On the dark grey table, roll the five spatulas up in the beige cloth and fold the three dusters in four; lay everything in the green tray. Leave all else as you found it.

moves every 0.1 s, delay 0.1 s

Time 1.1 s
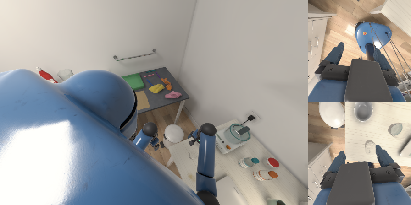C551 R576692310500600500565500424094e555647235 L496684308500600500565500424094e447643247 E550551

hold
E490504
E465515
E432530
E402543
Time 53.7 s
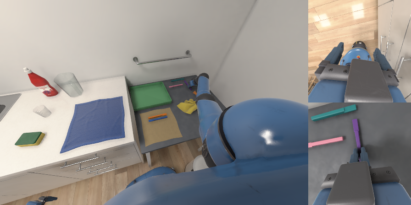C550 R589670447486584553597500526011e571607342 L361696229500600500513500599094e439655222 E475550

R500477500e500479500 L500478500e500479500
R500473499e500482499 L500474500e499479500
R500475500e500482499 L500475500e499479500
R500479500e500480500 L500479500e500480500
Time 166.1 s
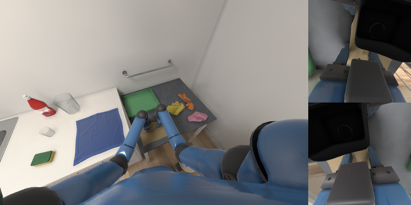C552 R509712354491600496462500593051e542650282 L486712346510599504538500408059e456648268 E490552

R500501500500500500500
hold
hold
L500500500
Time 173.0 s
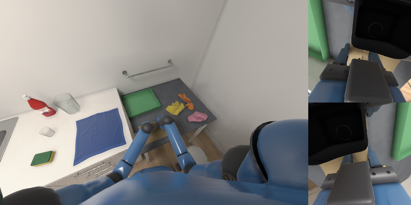C552 R509708354475590535466458584047e550654259 L487708345494590543533542416060e453653250 E490552

R500497498509500504500 L501497498509500503500
R500497498509500504500 L501497498509501503500
R500497498508500504500 L501498499508501503500
R500497499506500503500 L501498499505500502500
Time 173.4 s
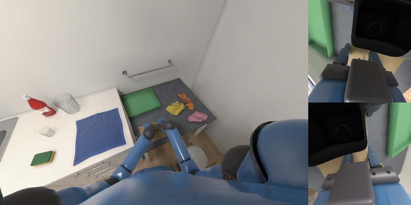C552 R509707353470583547468445577047e553654251 L487707344489583555531556423060e451654244 E490552

L501499499502500501500
hold
hold
hold
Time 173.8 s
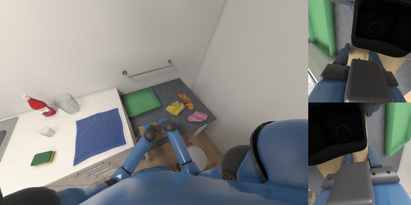C552 R510706353469581550469442575047e554654248 L487706344488580558530559425060e450654243 E490552

L500500500
hold
hold
hold
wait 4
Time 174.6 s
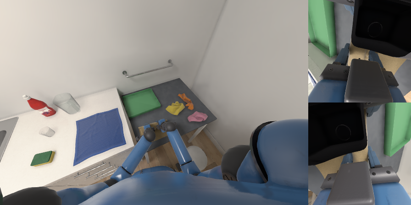C552 R510707353469581550469442575047e554654248 L487706344488581558530559425060e450654243 E490552

hold
hold
hold
hold
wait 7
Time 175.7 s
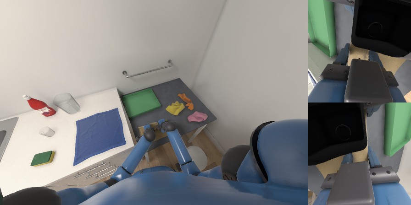C552 R510707353469581550469442575047e554654248 L487706344488581558530559425060e450654243 E490552

hold
hold
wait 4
R500500500498500499500 L500501500497501499500
R500501501495500498500 L500501501494501498500
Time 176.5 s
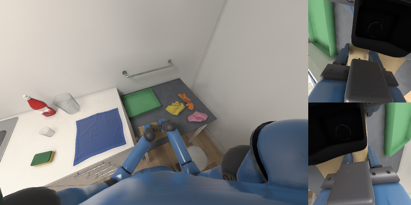C552 R510707353469581550469442576047e554654248 L487706344488581558530558424060e450654243 E490552

R499502502491500497500 L500502502491500497500
R499504502488500496500 L499504502488500495500
R498504502488500495500 L499505502487500495500
R499504502487500495500 L499505502487500495500
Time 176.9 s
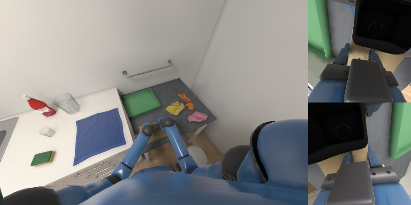C552 R509708353474589537466455583047e552655255 L487708345494589545533545417060e452654247 E490552

R499503502487500495508 L500504501487500495500
R499503501488500495500 L500503501487500495500
R499503501488500495500 L500504501487501495500
R500505500487500495508 L499504501487501495497
